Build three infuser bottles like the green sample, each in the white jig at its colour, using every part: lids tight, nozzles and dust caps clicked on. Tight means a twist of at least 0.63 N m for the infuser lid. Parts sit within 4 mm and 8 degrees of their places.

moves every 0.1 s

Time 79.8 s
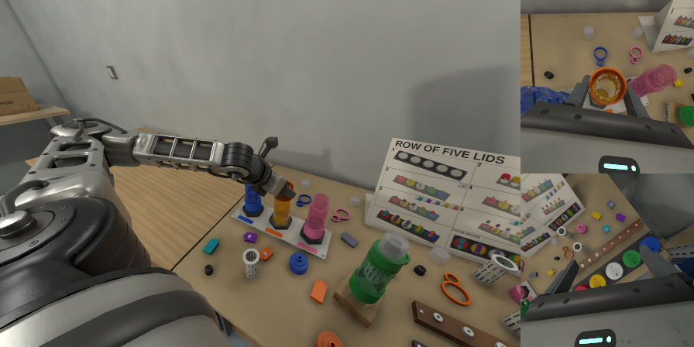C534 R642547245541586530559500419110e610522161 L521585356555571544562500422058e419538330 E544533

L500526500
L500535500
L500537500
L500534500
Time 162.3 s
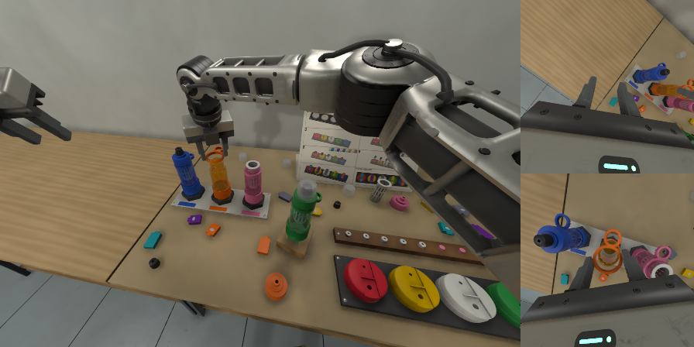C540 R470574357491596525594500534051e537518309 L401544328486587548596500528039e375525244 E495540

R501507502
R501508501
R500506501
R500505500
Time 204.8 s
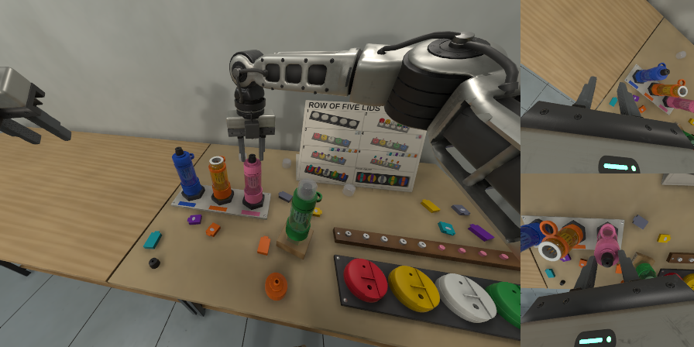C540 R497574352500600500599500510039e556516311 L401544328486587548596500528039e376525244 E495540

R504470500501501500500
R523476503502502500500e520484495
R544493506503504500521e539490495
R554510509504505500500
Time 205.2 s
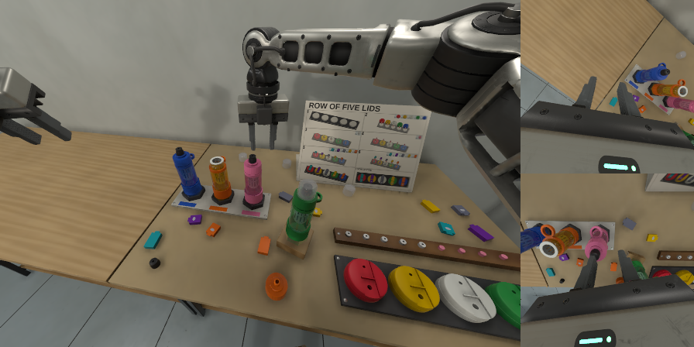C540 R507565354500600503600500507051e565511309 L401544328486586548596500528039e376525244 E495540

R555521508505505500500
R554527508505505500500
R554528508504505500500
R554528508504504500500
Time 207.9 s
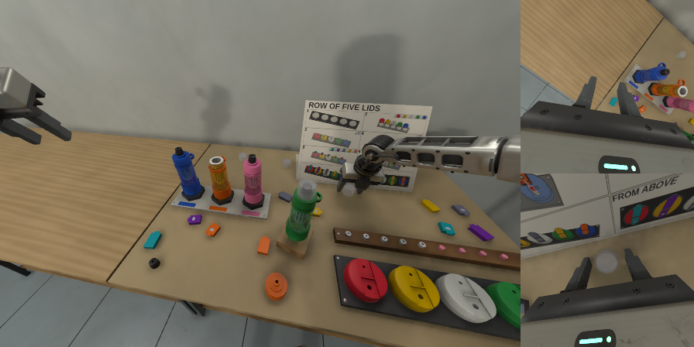C540 R583617365505597525599500484060e611535292 L401544328486587548596500528039e375525244 E495540

R500500500500500500460
R500500500500500500460
R500500500500500500461
hold
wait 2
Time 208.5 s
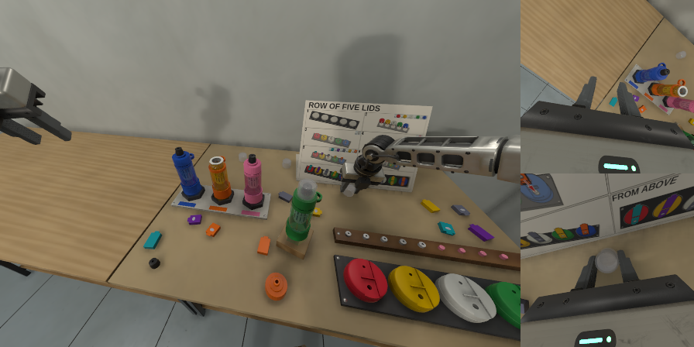C540 R584617365505597526599500484037e611535292 L401544328486587548596500528039e375525244 E495540

R499484500
R496467500e504485495
R482458497500498500500e501479497
R466458495500497500500
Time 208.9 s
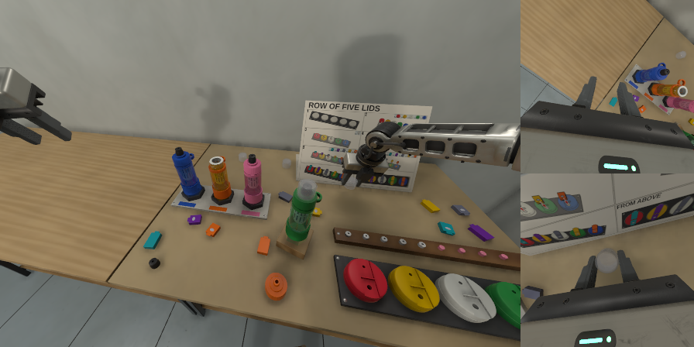C540 R580606364504596526599500485037e612529291 L401544328486587548596500528039e375525244 E495540

R455461494500496500500
R449466493499496500500
R447470493499496500500
R445471493500495500500
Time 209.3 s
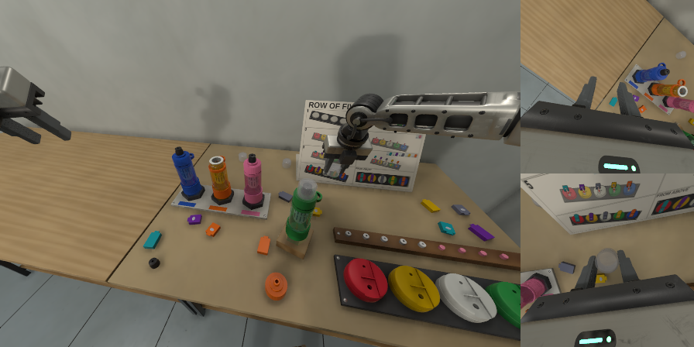C540 R559590361503597526600500491037e605522295 L401544328486587548596500528039e375524244 E495540

R445472492500495500500e473482516
R445473492500495500500
R446473493500495500500
R446473493500495501500
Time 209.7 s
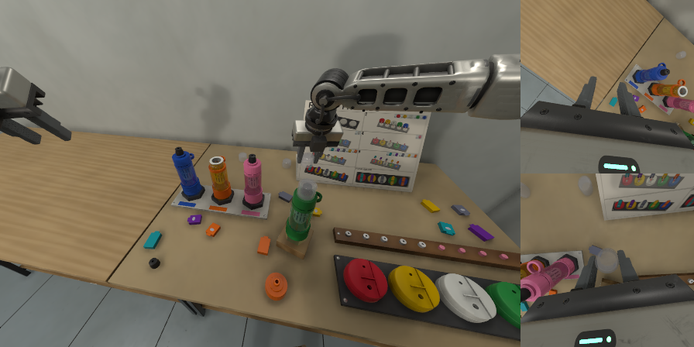C540 R534578358501596526600499499037e592515302 L401544328486587548596500528039e376525244 E495540

R445473493500495501500
R445473493500495500500
R445475493500495500500e455485509
R447479492500496500500
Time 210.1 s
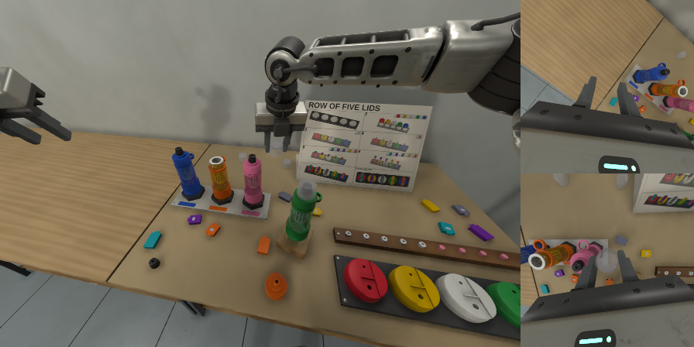C540 R510566355499597526600500506037e575509307 L401544328486587548596500528039e376525244 E495540

R458491494500497500500
R471502496500497501500
R486505498500498501500
hold
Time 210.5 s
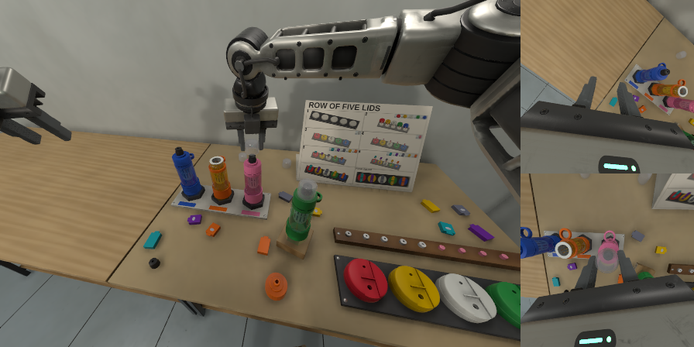C540 R497565352497597526599500510037e564508308 L401544328486587548596500528039e376525244 E495540

hold
hold
R500500501
hold
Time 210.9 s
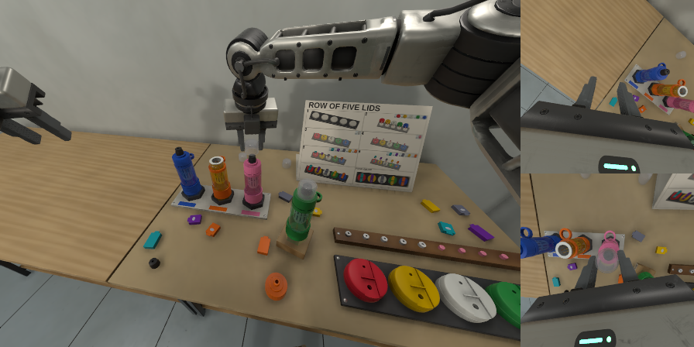C540 R497565353497597526599500510037e564508308 L401544328486587548596500528039e375525244 E495540

hold
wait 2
R500503499
R501507499
R501510500
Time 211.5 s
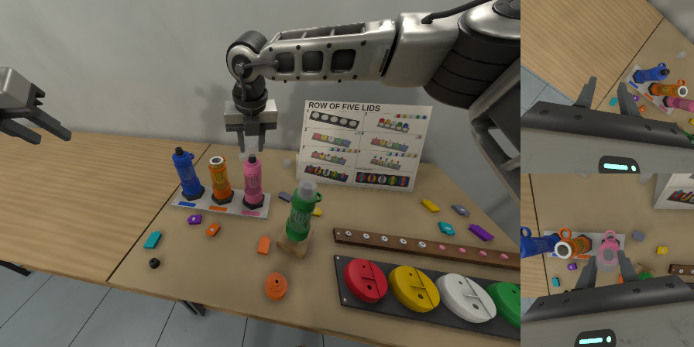C540 R497566352497597526599500510037e564509309 L401544328486587548596500528039e376525244 E495540

R500510500
R500511500
R500511500
R500510500
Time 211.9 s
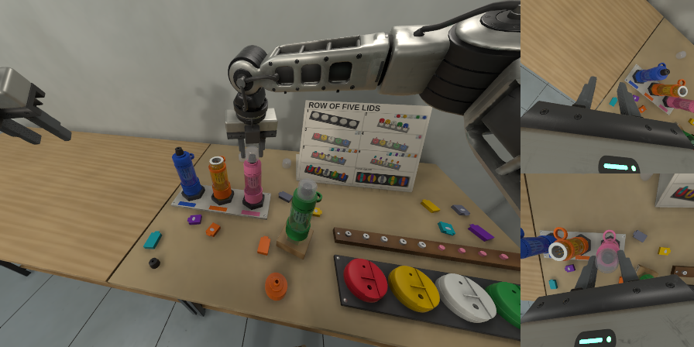C540 R497571352497597526599500510037e564511309 L401544328486587548596500528039e376525244 E495540

R500510500
R500510500
R500509500
R501510500
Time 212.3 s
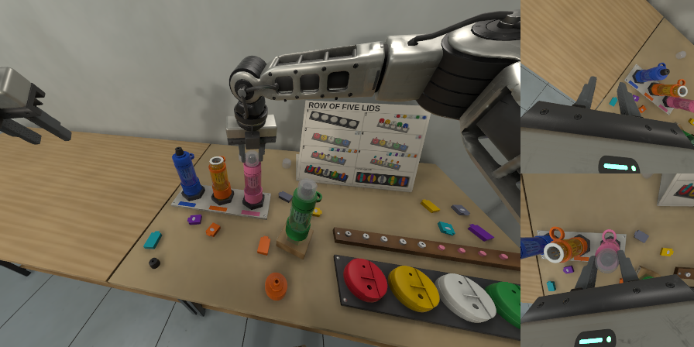C540 R497574353497596526599500510037e564512310 L401544328486586548596500528039e375525244 E495540

R501513500
R500513500
R500511500
R500503500
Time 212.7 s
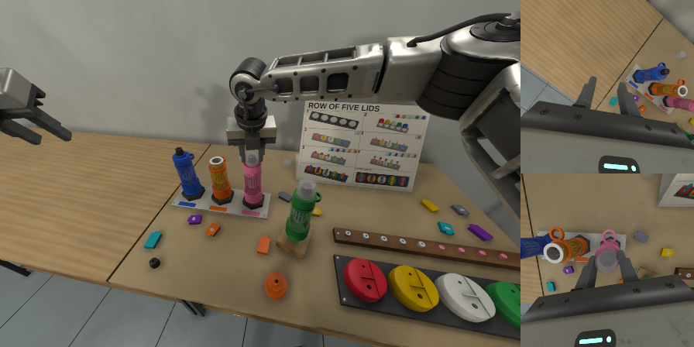C540 R497574353497596527599500510037e564512310 L401544328486586548596500528039e375525244 E495540

R500496500
R500494500
hold
hold
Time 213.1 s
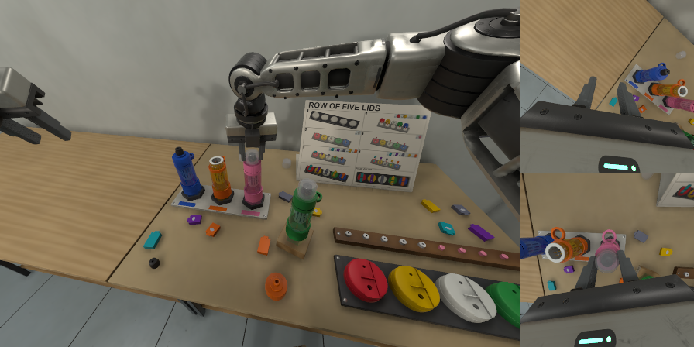C540 R497573352497596526599500510037e564512310 L401544328486587548596500528039e376525244 E495540

hold
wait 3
R500502500
R500504500
hold
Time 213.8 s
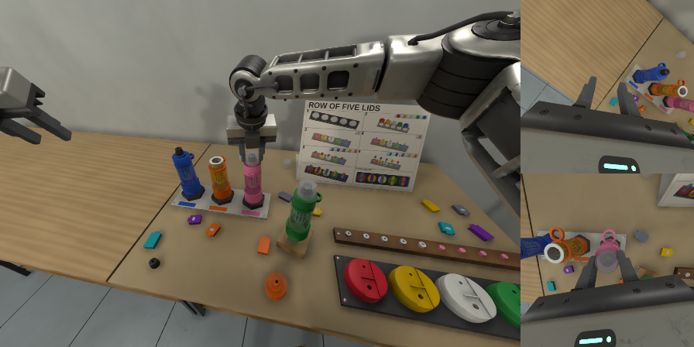C540 R497574353497597526599500510037e564512310 L401544328486587548596500528039e376525244 E495540

R500501499500500500518
hold
hold
hold
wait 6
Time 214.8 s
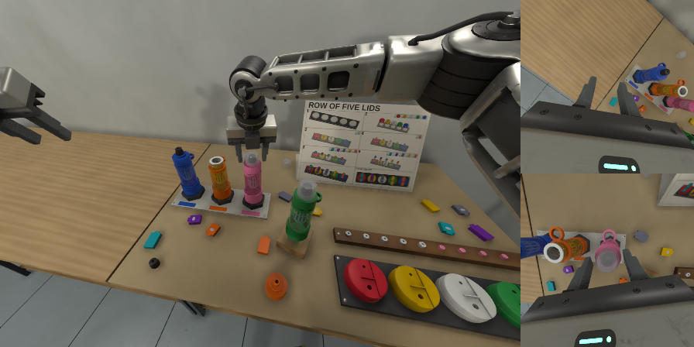C540 R497574352497597526599500510055e564512310 L401544328486587548596500528039e375525244 E495540

R500483500 L515508494498497499534
R504467500 L531517488496494499500
R522462499502501500500 L544523483494492499500
R542466497503503500500 L552527481493490497500
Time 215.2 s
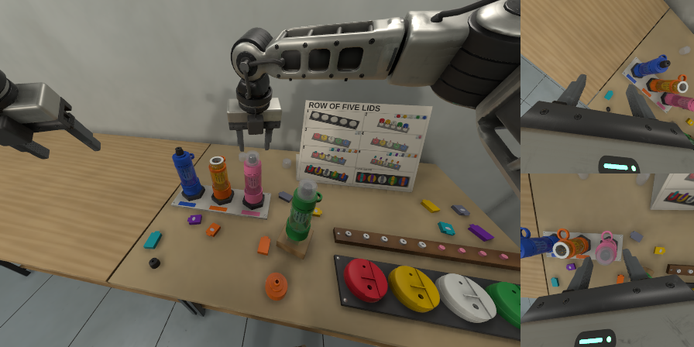C540 R501563352497596527600500510055e568507308 L413550323484589542594500535073e377524248 E495540

R555473496504504500500e550485481 L556529480493489497500
R560482495505504500500e554491477 L556529479493489497500
R561488495505503500500e554498474 L555530478493489496500e521492539
R562490495505503500500 L555530479493489495500e527494541
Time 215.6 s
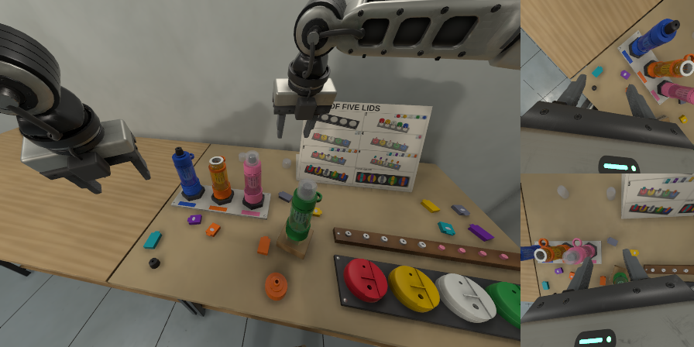C540 R526553350498594535600500504055e591503298 L438563314482594530587500550073e384521264 E495540

R563490495505504500500 L556529479493489495500e531497543
R562490495505504500500 L556529479493489495500e536501543
R562491495505504499500 L556529479494489495500e539504541
R562491495505504499500 L556529479494489494500
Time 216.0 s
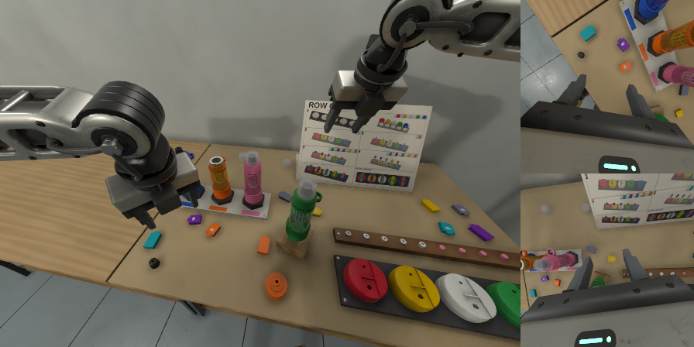C540 R553549348500591542600500498055e612508284 L462576305485597518577500564073e400521283 E495540

R562490495505504499500 L557528479494489494500
R559490495505503499500 L557528480494489494500
R549493496504503500500 L556529480495489494500
R535495497503502500500 L556530480495489494500
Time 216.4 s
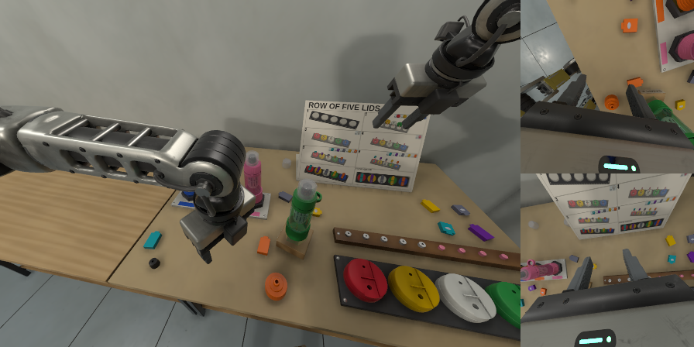C540 R578545346503587549600501494055e624518269 L487589296491599508565500576073e421528297 E495540

R518497499 L555531481495490493500
R506499500 L552531482496491493500
L539529487498492495500
L525525492499495497500
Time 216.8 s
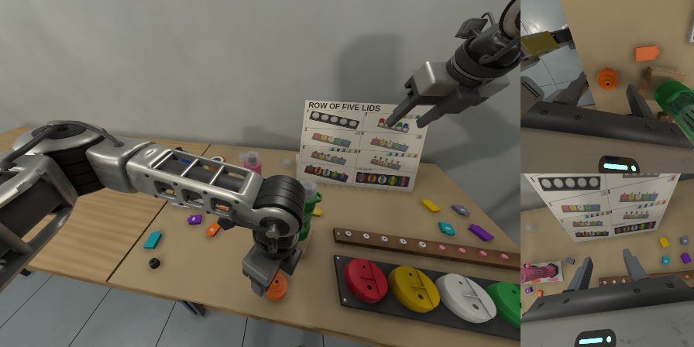C540 R583544346503587550600500493055e626520266 L509603288498600501554500584073e440539302 E495540

L512515497499498498500
hold
hold
hold
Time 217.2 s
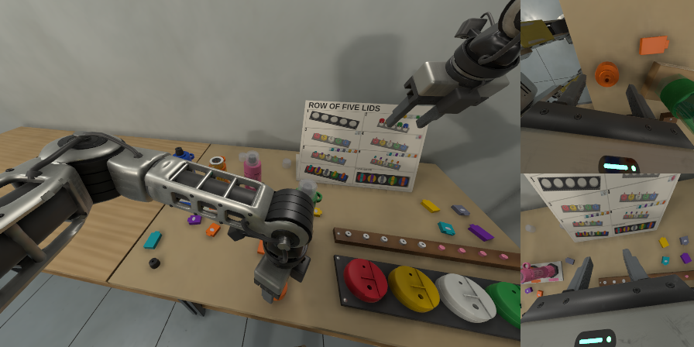C540 R583544346503587550600500493055e626520266 L512606287500600500553500585073e442542302 E495540

hold
hold
hold
L500513500
L499525500
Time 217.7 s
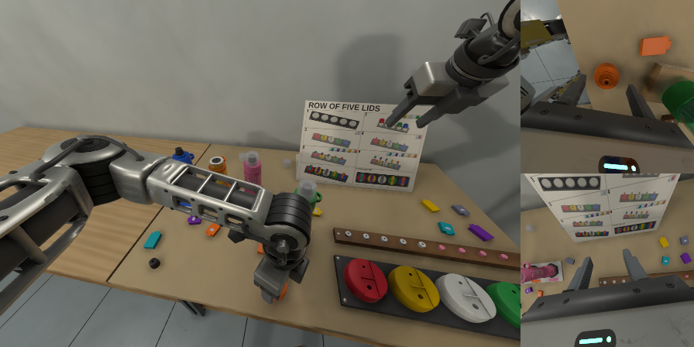C540 R583544346503587550600500493055e626520267 L512610288500600500553500585073e442543302 E495540

L499528500e500511499
L500525500
L500515500
L500505499
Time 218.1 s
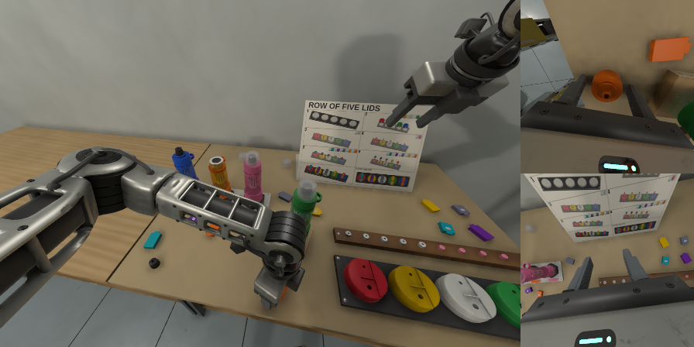C540 R583544346503587550600500493055e626520266 L512619288500600500553500585073e443547301 E495540

hold
L500500500
L500500500500500500460
L500500500500500500460
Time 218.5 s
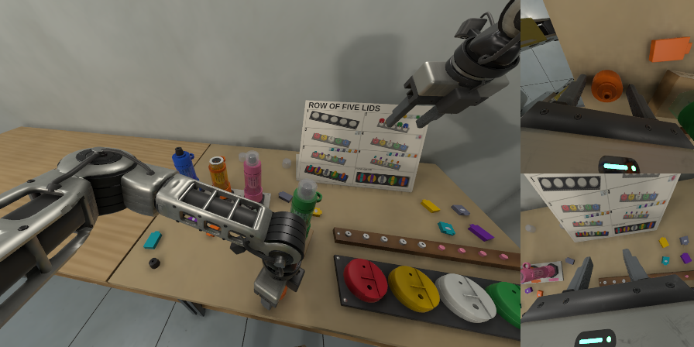C540 R583544346503587550600500493055e626520267 L512619287500600500553500585058e443547301 E495540

L500500500500500500460
L500500500500500500460
L500500500500500500490
L500499500500500500490
L500499500500500500490
hold
